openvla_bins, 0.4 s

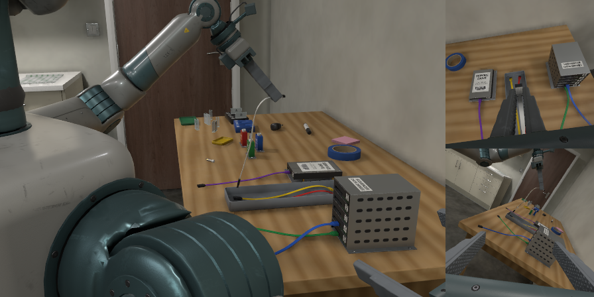R 240 125 569, -26 -9 96, 87 -45 20, 128. L 127 -132 1073, 65 69 30, 13 30 -95, 13. Camera 496, -2 -95 -30

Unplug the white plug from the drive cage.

128 128 128 128 128 128 255 160 164 146 128 127 125 0
